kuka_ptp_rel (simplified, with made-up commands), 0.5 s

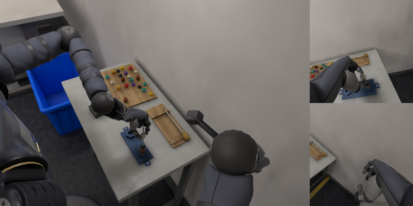R joints 132 82 -106 113 -94 79 -148, 478 -391 385, 0 0 -100, 100 0 0, 21, tips 16 22 106, 17 73 107, 6 44 74, -10 40 66, -22 39 59. L joints 86 19 -103 118 37 -75 123, 459 -65 156, 2 -37 -93, -100 -8 2, 8, tips 15 -31 124, 15 -64 125, 7 -45 63, -10 -43 56, -22 -42 51. Torso joints 724. Base. Camera 143 -465 895, 45 50 -74, 78 -62 6

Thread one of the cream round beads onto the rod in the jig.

R: PTP_REL {A1 -0.08, A2 0.08, A3 -0.07, A4 0.09, A5 -0.09, A6 -0.12, A7 0.03}
R: GRIP(21.1)
L: PTP_REL {A1 -6.50, A2 -1.17, A3 -4.99, A4 -4.73, A5 -8.82, A6 3.65, A7 2.48}
L: GRIP(0.0)
SET_torso({t1 1.0})
